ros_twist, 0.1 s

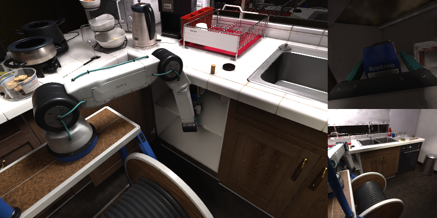R 184 -752 665, 53 -83 18, -85 -53 1, 96. Camera -404 108 1410, 55 -56 -63, -75 -66 -7

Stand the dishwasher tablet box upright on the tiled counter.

twist: {linear: {x: 0.019, y: -0.020, z: 0.013}, angular: {x: 0.26, y: 0.12, z: 0.00}}
gripper: {position: 0.096}
